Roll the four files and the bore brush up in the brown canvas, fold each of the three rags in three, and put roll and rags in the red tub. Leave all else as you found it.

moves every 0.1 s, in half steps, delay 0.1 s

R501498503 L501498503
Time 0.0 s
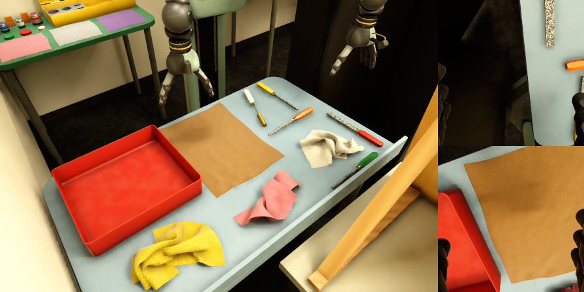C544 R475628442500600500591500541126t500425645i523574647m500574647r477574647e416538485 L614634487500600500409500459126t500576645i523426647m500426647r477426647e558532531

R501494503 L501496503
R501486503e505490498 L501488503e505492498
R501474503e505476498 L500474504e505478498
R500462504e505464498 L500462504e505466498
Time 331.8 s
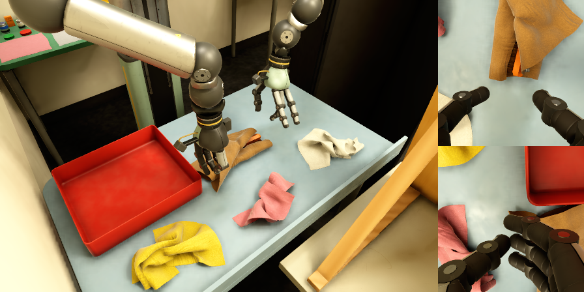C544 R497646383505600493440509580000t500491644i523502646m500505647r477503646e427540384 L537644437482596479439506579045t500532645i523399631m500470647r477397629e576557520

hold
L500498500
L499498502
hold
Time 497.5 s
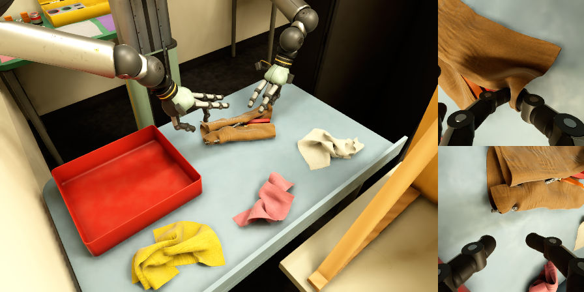C544 R484645427547587517581450530030t500475645i523601631m500523647r477602630e382555392 L542662471471591469562542566000t500510646i523422645m500494648r477422645e542584562

R499498502 L499498502
hold
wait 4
R505502511501500498500t500497500m500504500
R513506520499502497500t500493500m500507500
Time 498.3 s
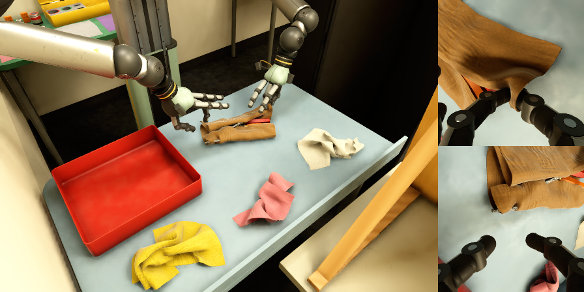C544 R484645427547587517582450529030t500475645i523601631m500523647r477602630e382555392 L542662471471591469562542566000t500510646i523422645m500494648r477422645e542584562

R521510533499504497500t500490500m500510500e523520505
R528516545501504496500t500488500m500511500e529526507
R533522548502504494500m500509500
R531524547502504494500
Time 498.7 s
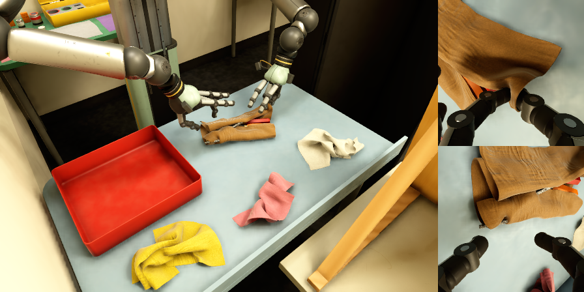C544 R489648435550585516581448527051t500465645i523601631m500534647r477602630e386559394 L542662471471591469562542566000t500510646i523422645m500494648r477422645e542584562

R525524538502504497500
R518526531501504498500t500498500
R509532518
R503538509
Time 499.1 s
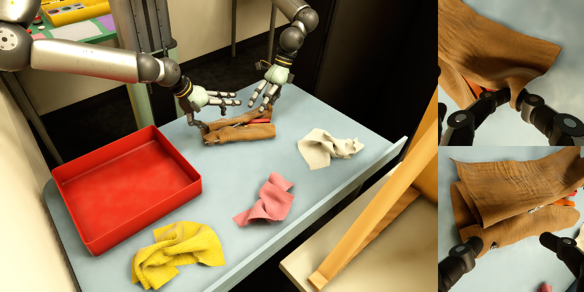C544 R495654443552584516581446524059t500461645i523601631m500538647r477602630e392566398 L542662471471591469562542566000t500510646i523422645m500494648r477422645e542584562

R501536503
R498530503
R499516502
hold
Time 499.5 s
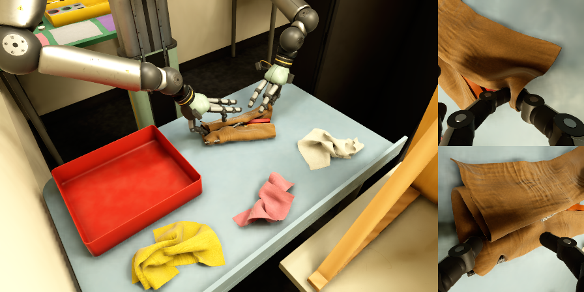C544 R495661443552584516581446524059t500461645i523601631m500538647r477602630e393570400 L542662471471591469562542566000t500510646i523422645m500494648r477422645e542584562

hold
hold
R498502499
R498508499
R500512500
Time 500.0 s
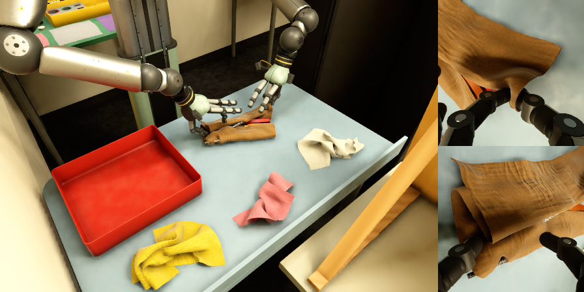C544 R495662443552584516581446524059t500461645i523601631m500538647r477602630e393570401 L542662471471591469562542566000t500510646i523422645m500494648r477422645e542584562

R500514500
R501512498
R499510497
hold
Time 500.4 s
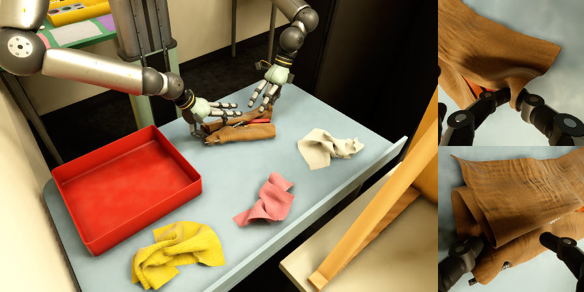C544 R496664442552584516581446524059t500461645i523601631m500538647r477602630e394571401 L542662471471591469562542566000t500510646i523422645m500494648r477422645e542584562

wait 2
R500502500t500496501 L502498501
L504498505503500499500
L511498509
Rt500495501 L515498510502500497500
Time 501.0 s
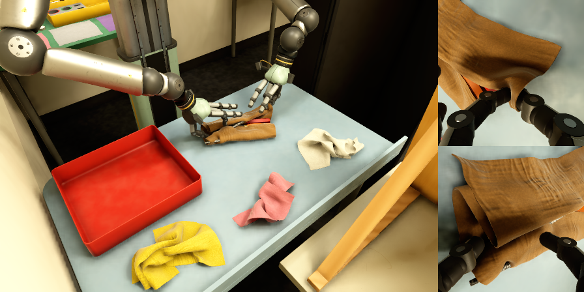C544 R496665442552584516581446524058t500462645i523601631m500538647r477602630e394572402 L543662471471591470562542566000t500510646i523422645m500494648r477422645e543584562

L518498512503500495500
L522498514505500496500
Rt500494500 L523498515505500496500e522484503
L523498515504500493500e530476505
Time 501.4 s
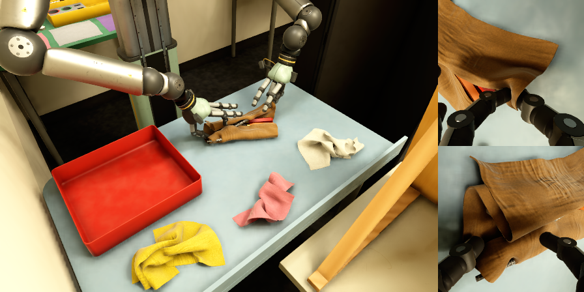C544 R496665442552584516581446524058t500462645i523601631m500538647r477602630e395572401 L547662474473592472563539567000t500510646i523422645m500494648r477422645e545583562

L523498515504500493500e526480505
Rt500494500 L523498515505498496500
Rt500493501 L522498514505498496500
Rt500492501 L520498513503500495500
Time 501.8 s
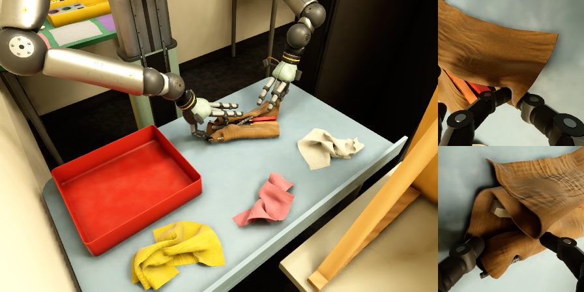C544 R496665442552584516580446524057t500463645i523601631m500538647r477602630e395572402 L552662476476594475564534568000t500510646i523422645m500494648r477422645e550579563

L514498512503500495500
Rt500491501 L509498508
hold
L505498503
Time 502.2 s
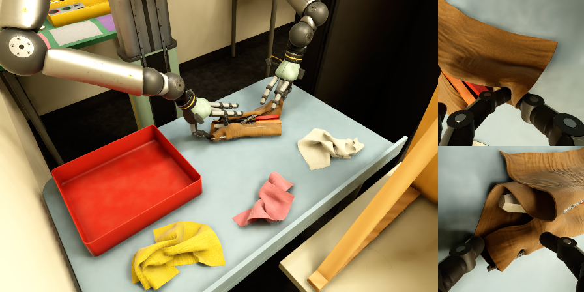C544 R496665443552584516580445524058t500462645i523601631m500538647r477602630e395572402 L554662478478595477565532569000t500510646i523422645m500493648r477422645e551578564

Rt500490500
hold
hold
R494502498t500489500 L499498502
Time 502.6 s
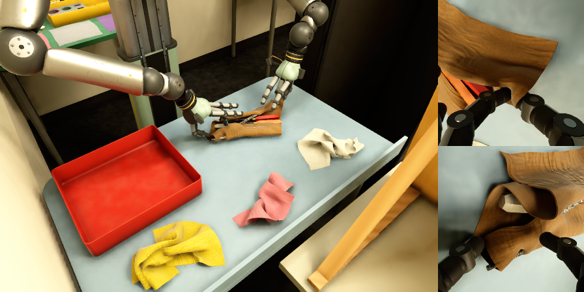C544 R496664443552584516580445524058t500462645i523601631m500538647r477602630e395572402 L555662478478595477565532569000t500510646i523422645m500493648r477422645e551578564

R494500498 L497498501
R494496498 L497498498
R496490499t500493500 L493498496
R496480499t500496500
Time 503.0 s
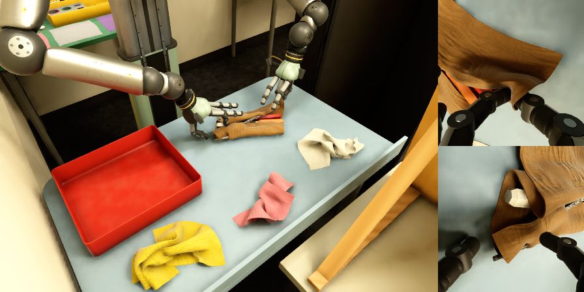C544 R496664442552584516580446524062t500458645i523601631m500538647r477602630e394571401 L555662478479595477565531569000t500510646i523422645m500494648r477422645e551578564

R497466501t500502500
R497456501t500506500e497480483
R499452502t500507500 L497498501
R500458500
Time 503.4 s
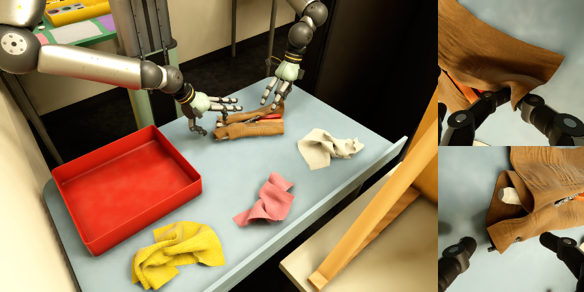C544 R495658442552584516581446524065t500455645i523601631m500538647r477602630e393569399 L554662478480595477565531570000t500510646i523422645m500495648r477422645e551578563

R499470502t500501500i500502498m500499500
R500480500498498499500t500503500
R500492500498496499500t500503500i500501499m500495500r500500499
R501498503497494501500t500501500i500502498m500499500r500501499 Lm500533478
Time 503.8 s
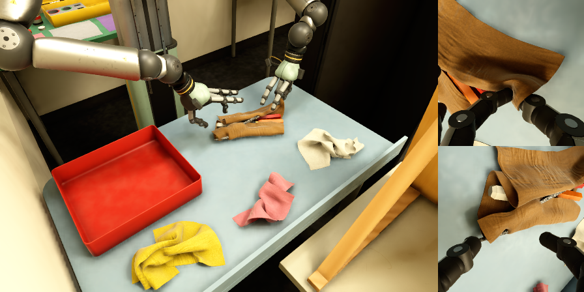C544 R496651443552584515580446524061t500459645i523601631m500538647r477602630e392566397 L554662478479595477565531570000t500511646i523422645m500495648r477422645e551578563

R502498504494492501500m500499500
R503498502492490502500t500505500i500502498m500493499r500501499
R503496502492486502500t500501500i500503497m500499500r500502498
R505496503492484502500t500501500m500498500
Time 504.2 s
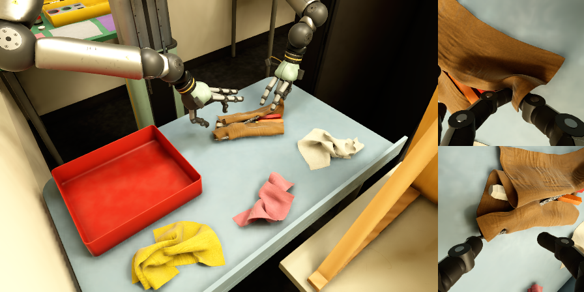C544 R496651443550585515579448532055t500461645i523599632m500534647r477601631e394566397 L554662477479595477565531569000t500511646i523422645m500495648r477422645e551578563

R505498503489482502500t500502500m500501500r500504497
R505498503486480503500i500503498m500501500
R505498503486478503500i500504497m500499500r500502498
R507498504486476503500m500498500
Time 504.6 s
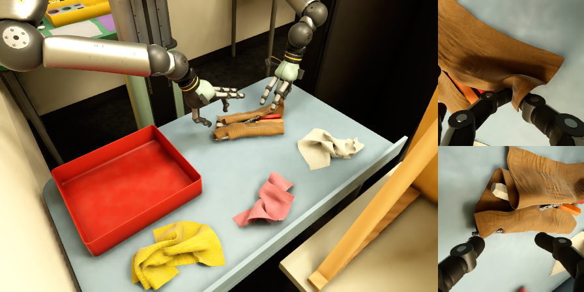C544 R498650443547587515574452546052t500463645i523599632m500533646r477602630e399565396 L554662478479595477565531569000t500511646i523422645m500495648r477422645e551578563

R508498506486476503500t500505499i500500499m500491498r500497502
R509498504486474503500t500503500i500501499m500499500r500501500e543490490
R508498506485470504500t500505499i500501499m500494499r500499501
R508496503485470504500t500501500m500503501r500502499
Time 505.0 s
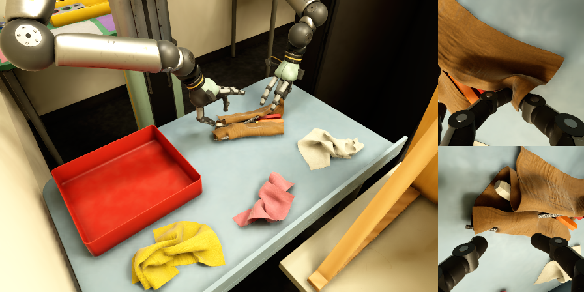C544 R499650444543589514567458562045t500466645i523600632m500528646r477601631e407564394 L554662478479595477565531569000t500511646i523422645m500495648r477422645e551578563

R509496504485470504500i500503497m500502501
R508498506485468504500t500500501i500504496
R508498506484466506500t500501500i500503497m500500501
R511496505485466504500t500502500m500496499
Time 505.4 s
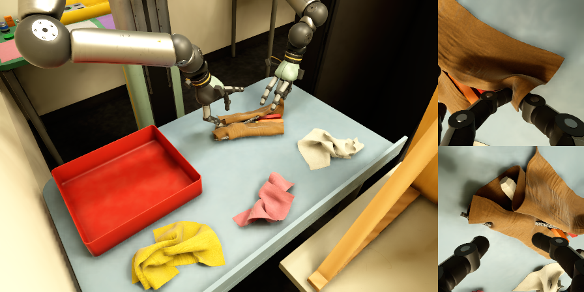C544 R502650445536592513549470582044t500468645i523600632m500530647r477603629e416562393 L554662478479595477565531569000t500511646i523422645m500495648r477422645e551578563

R510498507487468506500t500506499i500500499m500489498r500498502
R508498506487468506500t500500501i500503497m500499500r500500499
R511498505487466506500t500504499i500503498m500494499r500499501
R509498504488466507500t500501501m500503501r500501499
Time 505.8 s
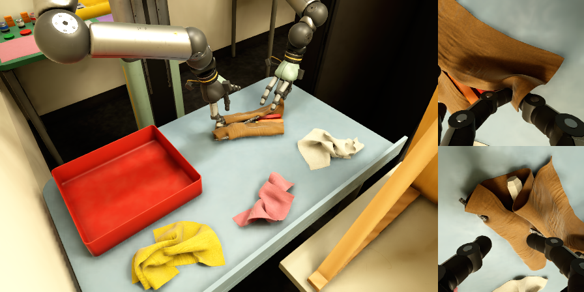C544 R504650446530595511527481594035t500471645i523598634m500524646r477602630e426560393 L554662478479595477565531569000t500511646i523422645m500495648r477422645e551578563

R508498506488466507500t500501500i500504496e550480504
R509498504489468505500t500501501e549478506
R508496506491468506500t500501500m500501500
R507498504491468506500t500502500
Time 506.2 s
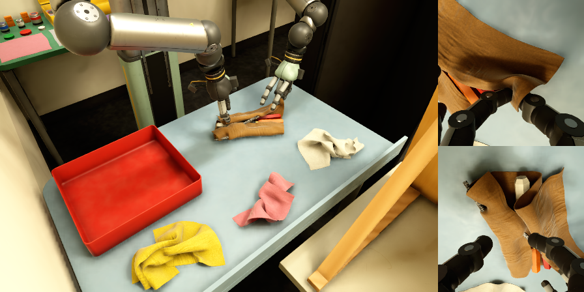C544 R507650447523597509503490599036t500471645i523601630m500526647r477601631e436556394 L554662478479595477565531569000t500511646i523422645m500495648r477422645e551578563

R508498503491468506500m500498500
R507498504494472506500t500504499i500500501m500494499r500501499
R508498506494474506500t500502500i500501500m500499500r500502498
R507498504494474506500t500503499i500500501m500497499
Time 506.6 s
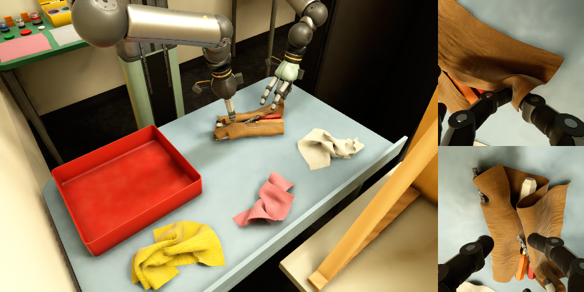C544 R509650447516598508480496598033t500473645i523602629m500524646r477601631e444553396 L554662478479595477565531569000t500511646i523422645m500495648r477422645e551578563

R505498503495476504500t500507499i500496503m500491498r500499500
R505498503495476504500t500501500i500499500m500499500r500502498
R503498502495478504500t500504499i500498501m500494499r500501499
R503498502497482505500t500499501i500503498m500504502
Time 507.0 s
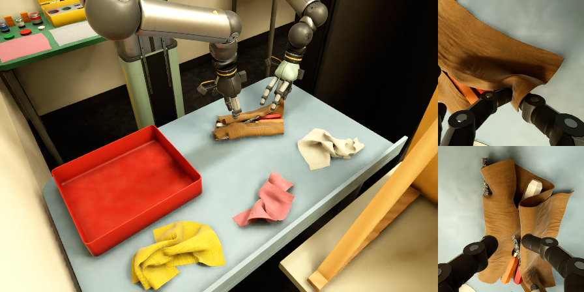C544 R510650448511599506461499592022t500478644i523600631m500518645r477598633e450551398 L554662478479595477565531569000t500511646i523422645m500495648r477422645e551578563

R503498502498486503500t500500501m500502501r500504496
R502498501499488502500
R501498503499490502500t500501500m500500501
R501498503499492502500t500502499i500499501m500496499
